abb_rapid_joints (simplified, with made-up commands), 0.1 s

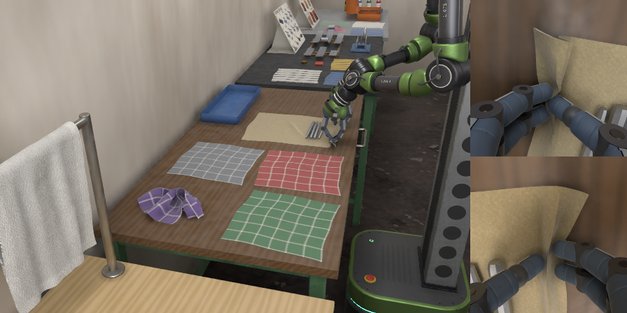R joints -33 -21 98 -29 -46 -132, 342 -98 855, 0 0 -100, -100 1 0, 7, tips 0 -12 143, 12 12 145, -12 12 144. L joints -37 -18 96 -31 -49 -129, 350 71 858, 0 0 -100, 100 -1 0, 0, tips 0 8 146, 12 -5 147, -12 -5 147. Torso joints 813. Base. Camera 252 1702 1585, 26 -86 -45, -96 -28 -3
T_ROB_R: MoveAbsJ [-32.9,-20.7,98.0,-29.3,-46.5,-131.9], v10, fine, tool0;
T_ROB_R: g_MoveTo 7.2;
T_ROB_R: Set_thumb [0.0,-12.1,142.8];
T_ROB_R: Set_index [11.5,12.2,144.9];
T_ROB_R: Set_middle [-11.5,12.2,144.4];
T_ROB_L: MoveAbsJ [-37.0,-17.9,96.4,-30.6,-48.7,-129.4], v10, fine, tool0;
T_ROB_L: g_MoveTo 0.0;
T_ROB_L: Set_thumb [0.0,7.9,146.2];
T_ROB_L: Set_index [11.5,-5.0,147.0];
T_ROB_L: Set_middle [-11.5,-5.1,147.2];
Set_torso [812.7];
Set_base [0.0,0.0,0.0];

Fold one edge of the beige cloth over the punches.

T_ROB_R: MoveAbsJ [-32.9,-20.7,97.9,-29.3,-46.3,-131.9], v10, fine, tool0;
T_ROB_R: g_MoveTo 0.0;
T_ROB_R: Set_thumb [0.0,-0.6,137.8];
T_ROB_R: Set_index [11.5,3.1,141.3];
T_ROB_R: Set_middle [-11.5,2.7,141.4];
T_ROB_L: MoveAbsJ [-36.9,-17.9,96.0,-30.5,-48.5,-129.4], v30, fine, tool0;
T_ROB_L: Set_thumb [0.0,-11.9,135.7];
T_ROB_L: Set_index [11.5,8.6,139.5];
T_ROB_L: Set_middle [-11.5,8.9,139.6];
Set_base [0.1,0.2,0.0];
